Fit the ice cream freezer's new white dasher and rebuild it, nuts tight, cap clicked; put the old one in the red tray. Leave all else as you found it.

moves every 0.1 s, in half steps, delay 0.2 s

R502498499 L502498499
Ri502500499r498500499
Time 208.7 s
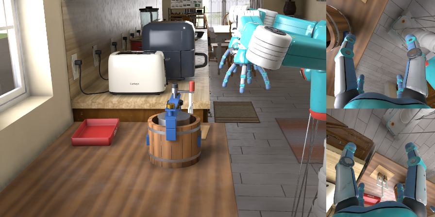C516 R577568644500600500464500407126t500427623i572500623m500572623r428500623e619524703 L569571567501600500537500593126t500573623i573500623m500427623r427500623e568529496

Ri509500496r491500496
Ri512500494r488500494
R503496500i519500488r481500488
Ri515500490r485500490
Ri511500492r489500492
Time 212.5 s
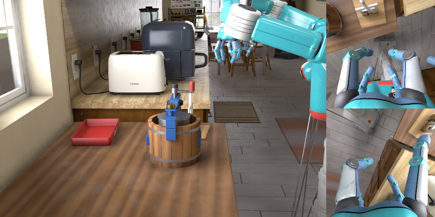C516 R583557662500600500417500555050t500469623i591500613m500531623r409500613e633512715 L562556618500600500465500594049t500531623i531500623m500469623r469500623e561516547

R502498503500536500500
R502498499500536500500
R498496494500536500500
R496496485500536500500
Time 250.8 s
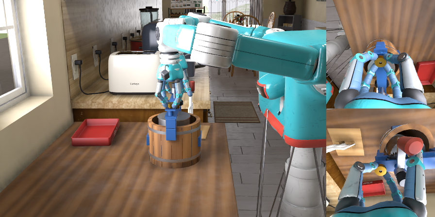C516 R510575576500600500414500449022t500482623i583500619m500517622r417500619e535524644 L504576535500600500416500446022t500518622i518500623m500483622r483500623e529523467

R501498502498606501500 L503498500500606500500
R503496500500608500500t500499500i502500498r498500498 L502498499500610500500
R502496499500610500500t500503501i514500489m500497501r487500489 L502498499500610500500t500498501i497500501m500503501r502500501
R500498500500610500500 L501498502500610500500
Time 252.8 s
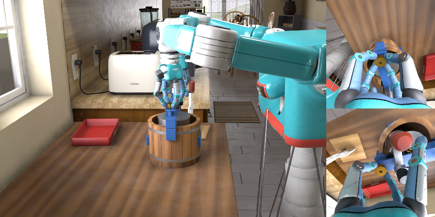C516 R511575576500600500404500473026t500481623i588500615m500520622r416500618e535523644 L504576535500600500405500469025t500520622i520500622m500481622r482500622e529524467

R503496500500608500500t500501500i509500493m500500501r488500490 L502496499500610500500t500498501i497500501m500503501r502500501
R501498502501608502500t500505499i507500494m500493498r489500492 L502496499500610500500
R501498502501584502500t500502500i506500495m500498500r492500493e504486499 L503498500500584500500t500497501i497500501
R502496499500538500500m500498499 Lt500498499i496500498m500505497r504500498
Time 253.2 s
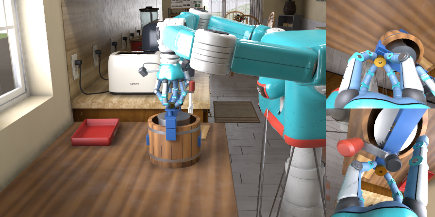C516 R511575576500600500421500562029t500479623i592500613m500521623r410500614e536519644 L504576535500600500419500559025t500519622i520500623m500481623r482500623e528527467

R502496499500484500500t500506497i501500499m500491496r499500499 L500498500500482500500t500493496i488500493m500513493r512500494
R503496500500432500500t500513494i497500502m500481491r505500504 L500496500500434500500t500492495i485500492m500515492r514500493
R503498500500402500500t500515492i494500505m500478488 L503496500500404500500t500492496
R503498500500392500500i495500504r505500504e497512502 L503494500500392500500m500515492r513500493
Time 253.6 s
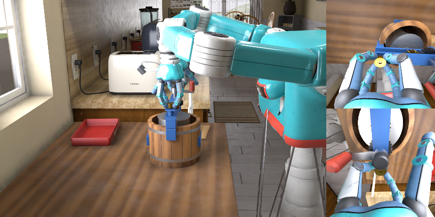C516 R510575576500600500435500576023t500482622i595500610m500518622r405500609e536518644 L504576535500600500432500573021t500517622i518500622m500483623r484500622e528528467

R503496500500390500500t500514493i495500504r505500504 L503494500500390500500
R503496500499390498500i495500504r506500504 L503496500500390500500
R503496500499392498500t500507497i499500501m500489495r502500501 L503494500500390500500t500496498i493500497m500507497r507500497
R503498500500392500500t500499500i502500498m500499500r497500498 L503494500500390500500t500499500i499500500m500500501r500500501
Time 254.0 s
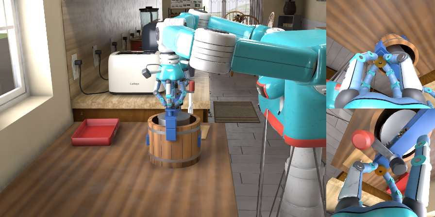C516 R510575576500600500400500508019t500483622i590500614m500516621r411500614e536521644 L504577535500600500400500504020t500516622i517500622m500484622r485500622e528526467

R503498500501440502500t500498500m500501500 L503496500500440500500t500501500i501500500m500498500r498500500
R503498500500528500500t500497500m500503500r497500498e503490500 L503496500500530500500t500503500i503500500m500497500r497500500
R503498500500588500500i504500497 L503496500498590501500e500502500
R503496500500608500500t500500499i504500497 L503498500498606501500
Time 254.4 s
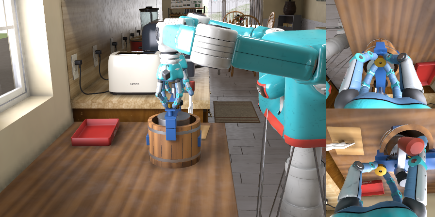C516 R510575576500600500417500444023t500481622i588500616m500518622r410500614e535525644 L504576535500600500420500440023t500518622i519500623m500482623r483500623e529524467

R503496500500610500500t500499500i506500495m500502500r498500498 L503498500500608500500t500501500m500497500r497500500
R502496499500610500500i503500497m500502500r497500497 L503498500500610500500t500502500i502500500r497500500
R502496499501608502500t500502502i507500494m500502501r494500495e504484499 L502498499500610500500t500498501i497500501m500503500r502500501
R503498500501608502500t500502501m500502501 L503496500500610500500
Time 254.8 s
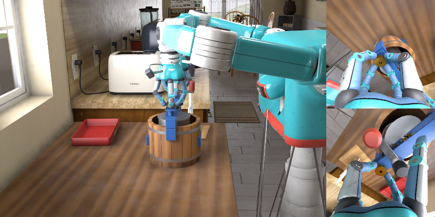C516 R511575576500600500401500515026t500480622i589500614m500520622r410500614e536521644 L504576535500600500400500510027t500520622i521500622m500480623r481500622e529525467

R503498500500584500500t500503501m500502501 L503496500500584500500
R501498502500538500500t500502499i504500497m500496499r499500499 L502498499498538501500t500499499i496500498m500503498r503500498
R501496502500484500500t500507496i500500499m500487495r503500503 L500498500500482500500t500493496i488500493m500511494r511500494
R503496500500434500500t500513493i497500502m500479490r505500504e500504503 L501498502500432500500i487500493m500512494r512500494
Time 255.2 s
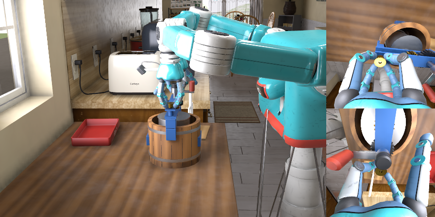C516 R511575575500600500438500578027t500482623i594500611m500522623r404500609e536519644 L505576535500600500435500576024t500519623i520500624m500481623r482500623e528527467

R503498500500402500500t500516491i495500504m500478488r505500504 L501496502501404502500t500492496i486500493m500513494r513500494
R502496499500392500500t500515492i495500504m500480489r505500504 L503494500501394502500t500492496i486500493m500514493r514500493
R502496499500390500500i495500504m500480489r505500504 L503494500500390500500t500490496i483500492m500516492r516500492
R503496500499390498500i494500504r505500504e498512504 L503496500500390500500t500490495i483500491
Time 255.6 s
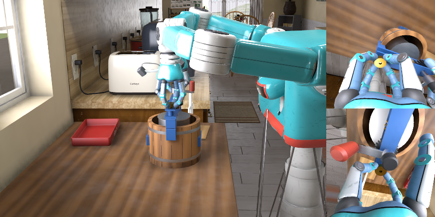C516 R511575576500600500412500548020t500484622i592500612m500517621r408500612e536520644 L504577535500600500410500544020t500517621i517500622m500483621r484500622e528526467

R503496500500400500500i494500504r506500504 L503496500500400500500
R503496500500416500500i494500504 L503496500500416500500
R503496500500442500500i494500503r503500502 L503496500500440500500
R503496500500474500500i494500503r504500502 L503496500500472500500
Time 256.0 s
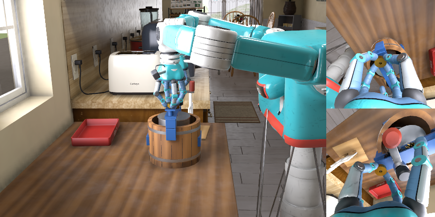C516 R510575576500600500405500470020t500484622i586500616m500517621r413500616e535523644 L504577535500600500406500466020t500516622i517500622m500484621r484500622e529524467

hold
Ri495500502
R503496500500500500500i496500502r503500502
R503498500500498500500t500507496i499500501m500489495r501500501 Lt500495497i491500496m500508496r508500496
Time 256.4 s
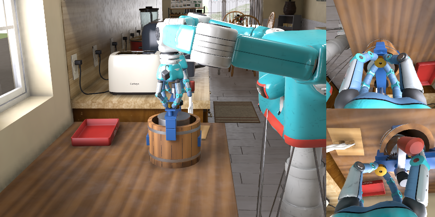C516 R510575576500600500416500446020t500484622i578500620m500517621r419500620e535524644 L504577535500600500418500442020t500516621i517500622m500484621r484500622e529523467

Rt500501500i503500499m500499500r499500500 L503494500500498500500t500499500i499500500m500501500r501500500
R503498500500514500500t500498500m500501500 L503494500500514500500t500501500i501500500m500499500r499500500
R503498500500546500500t500497500i502500499m500503500r499500499 L503494500500546500500t500503500i503500500m500497500r498500500
R503498500500576500500r499500499 L503496500500576500500
R502498499500596500500r500500499e504482499 L503498500500594500500
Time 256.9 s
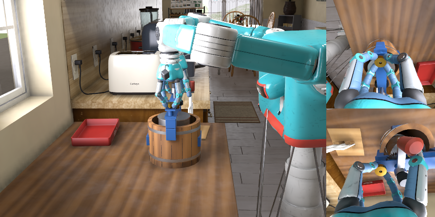C516 R510575576500600500414500449023t500482622i579500621m500518622r419500620e535524644 L504576535500600500416500446022t500518622i519500623m500482622r483500622e529523467

R502496499501606502500t500499500i503500498r497500498 L503498500500606500500r499500500
R503496500501608502500t500498501i510500494m500502501r491500494 L502498499500610500500t500499500
R503498500498608501500t500503501i517500489m500498501r485500489 L502498499500608500500t500498502i497500501m500502502r502500501
R501498502498610501500t500503501 L501498502501608502500r502500501
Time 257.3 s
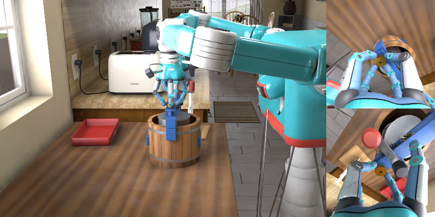C516 R511575576500600500401500515027t500480622i580500620m500520622r419500619e536521644 L504576535500600500401500510027t500520622i521500622m500480622r482500622e529525467

R501496502500584500500m500497501e504484499 L503498500501584502500t500497501i496500501
R502496499t500502499m500497499 L502496499498538501500t500498498i495500497m500504497r504500498
R502496499500482500500t500507497i499500501m500490496r502500502 L502496499498484501500t500492495i487500493m500513493r512500493
R503498500500432500500t500513493i495500504m500482490r504500504 L501496502500432500500m500511494
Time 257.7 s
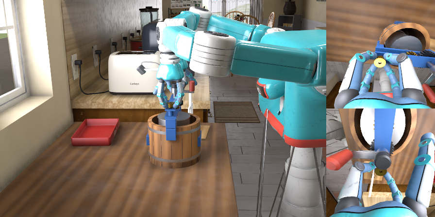C516 R511575576500600500438500579024t500482623i595500610m500519623r405500609e536518644 L504576535500600501435500576024t500518624i520500624m500481624r482500623e528528466

R503498500500404500500t500515492m500479488r505500504 L501494502502402499500t500492496i487500493m500512494r513500493
R503496500500394500500i495500504r505500504 L503494500500392500500t500491496i486500493m500514493r514500493
R503496500500390500500t500515492i495500504m500479488r505500504 L503494500501392502500i485500492r515500492
R503496500500390500500i494500504r505500504e497510500 L503494500501392502500t500491495m500515492
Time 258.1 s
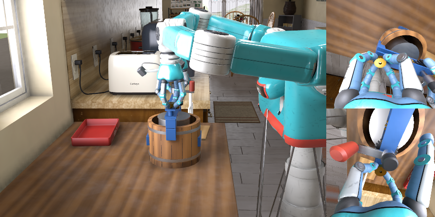C516 R510575576500600500412500548019t500484622i592500612m500516622r407500612e536520644 L504576535500600500410500544021t500517622i518500622m500483622r484500622e528527467

R503496500500392500500t500508496i498500501m500489495r502500501 L503494500500390500500t500495498i492500497m500508497r508500497
R503496500500392500500t500499500i503500498m500499500r498500498 L503494500500390500500t500501500i500500501m500499500r500500501
R503496500500440500500t500498500m500501500 L503494500500440500500t500502500i502500500m500498500r498500500
R503496500500528500500t500497500m500502500 L503496500500528500500t500503500i502500500m500497500r497500500
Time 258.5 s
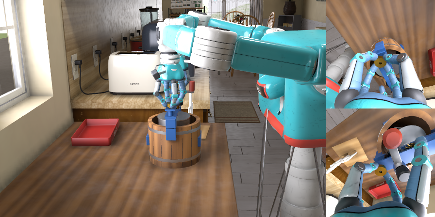C516 R510575576500600500409500458019t500484622i587500616m500517622r413500616e535524644 L504576535500600500411500454021t500517622i518500622m500483622r484500622e529524467

R503498500500588500500t500497500m500503500e503484498 L503496500500588500500i502500499r498500499
R502498499500608500500 L503498500500608500500
R502496499500610500500m500501499 L503498500500610500500t500502500i502500500m500498500r497500500
R501496502500610500500t500499500i501500499m500501500r498500499 L503498500498610501500
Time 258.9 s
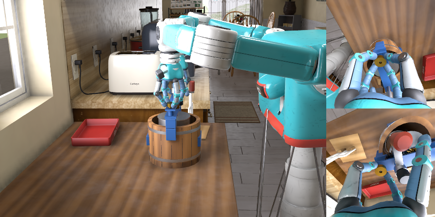C516 R511575576500600500404500473025t500481622i591500613m500520623r409500613e535523644 L504576535500600500405500469026t500520622i520500623m500480622r481500622e529524467

R501498502501608502500i505500496r495500496 L503498500498610501500t500497501i497500501m500503501r502500501
R503498500501608502500t500504498i503500497m500494498r497500497e506478498 L502498499500608500500t500497501m500503501
R503498500500584500500t500502501i504500496m500499501r497500497 L502498499500582500500t500497501
R502496499498538501500t500503501i502500498m500497501 L502496499500538500500t500499499i497500499m500502499r502500499
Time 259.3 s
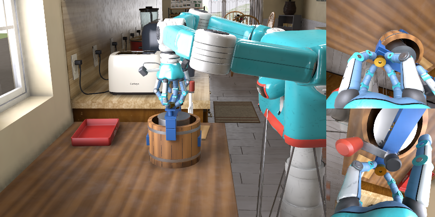C516 R510575576500600500415500553028t500479622i592500612m500521622r406500611e536520644 L504576535500600500413500550029t500521622i521500623m500479622r479500622e528527467

R503496500500484500500m500503501 L501496502500484500500t500494497i489500495m500510495r509500496
R503496500500432500500t500505498i500500501m500491497r498500498 L501496502500432500500t500492495i487500493m500512493r511500494
R502498499500402500500t500512494i496500503m500482491r501500500 L503496500500404500500t500492496i487500493m500513493r512500494
R503498500500394500500t500516491i495500504m500476487r503500503 L503496500500394500500t500491496i485500492m500515493r513500493
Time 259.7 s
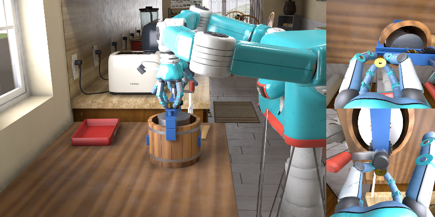C516 R511575576500600500430500571023t500482623i596500608m500519623r407500611e536519644 L504576535500600500427500568022t500517622i518500623m500482622r483500622e528528467

R503496500500392500500i493500506r504500503 L503494500501390502500t500492496m500514493
R503496500500390500500i495500504r504500503e498512501 L503494500501390502500i486500493e503480500
R503496500500390500500t500508497i500500501m500489495r501500501 L503494500500390500500t500496498i493500497m500507497r507500497
R503496500500390500500t500499500i503500497m500500501r498500499 L503496500500392500500t500500499i500500501m500499500r500500501
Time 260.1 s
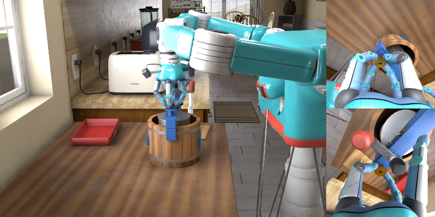C516 R510575576500600500400500509019t500484622i589500614m500516622r411500614e535522644 L504576535500600500400500504021t500517622i517500622m500483622r484500622e528526467

R503498500500440500500t500498500m500501500 Lt500501500i502500500m500498500r498500500
R503498500500530500500t500497500m500503500 L503496500500528500500t500502500i502500500m500497500r497500500
R503498500500590500500t500497499m500503499e503484498 L503496500500588500500
R503496500500606500500t500498500 L503498500500608500500t500501500m500499500
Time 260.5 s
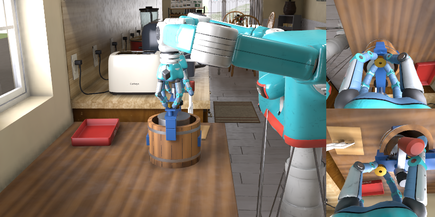C516 R510575576500600500415500447023t500481623i588500616m500518623r411500615e535524644 L504576535500600500417500444024t500519622i519500623m500481622r482500622e529523467

R503496500500608500500t500498500i505500497m500502500r498500498 L503498500500610500500t500502500i502500500m500499500r498500500
R503498500500610500500m500502501r496500496 L503498500498610501500i502500500m500498500
R500498500500610500500t500503501i508500493m500497501r492500493e504482499 L503498500498610501500t500498501i496500500m500503501r502500501
R502496499501608502500r492500493 L503496500500610500500i496500500m500502501
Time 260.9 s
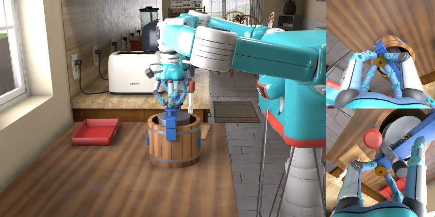C516 R511575576500600500401500514028t500479622i588500615m500520622r411500615e536522644 L504576535500600500400500510027t500520622i520500623m500480622r480500622e529525467

R503496500501584502500t500504500m500496500 L502496499500584500500m500503501
R503498500500538500500t500503499i502500499m500495498 Lt500499500i496500499m500503499r503500499
R501498502500484500500t500508496i497500502m500486494r498500498 L501498502500482500500t500493496i489500495m500510495r510500495
R503496500500432500500t500514493i495500504m500479489r501500501 L501498502500434500500
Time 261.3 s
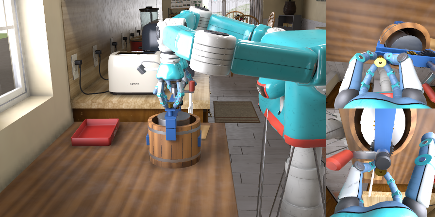C516 R511575575500600500438500578024t500482623i595500609m500519624r408500612e536518644 L504576535500600500435500576025t500519623i519500623m500481623r481500623e528527466

R503496500500402500500t500515492i495500504m500479488r503500503 L503496500500404500500i489500494m500510495r510500495
R503496500500394500500i495500504m500480489r504500503e498512504 L503496500500392500500t500493497i487500494m500512494r511500495
R503496500500392500500i495500504m500481490r504500503 L503496500500390500500t500491496i484500492m500515493r514500493
R503496500499390498500t500513493i494500504m500482490r504500503 L503496500500392500500i485500492m500514493
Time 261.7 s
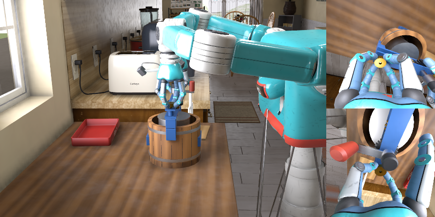C516 R510575576500600500408500538020t500483622i591500612m500516622r410500614e536521644 L504576535500600500406500535022t500517622i518500622m500482622r483500622e528526467

R503496500499398498500t500512494i494500504 L503496500500400500500
R503496500500414500500i494500504m500482491 L503496500501414502500
R503494500501442502500i494500503e500500500 L504494502501442502500
R503492500500474500500i494500503 L504490502500474500500
